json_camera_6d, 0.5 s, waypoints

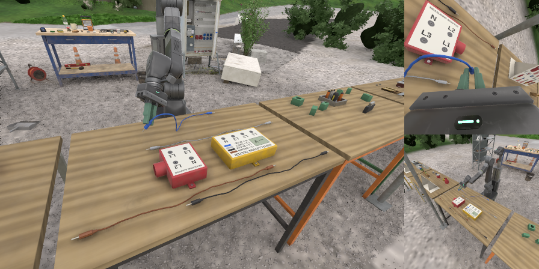R -190 -47 661, -10 98 -17, -50 -20 -85, 11. Base. Camera 506, 6 -83 -56
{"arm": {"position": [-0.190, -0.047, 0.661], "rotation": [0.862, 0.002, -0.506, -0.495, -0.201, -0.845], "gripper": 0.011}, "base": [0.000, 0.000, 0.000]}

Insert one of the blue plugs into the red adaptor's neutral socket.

{"arm": {"position": [-0.065, 0.000, 0.642], "rotation": [0.499, -0.178, -0.848, -0.850, 0.088, -0.519], "gripper": 0.000}, "base": [0.000, 0.000, 0.000]}
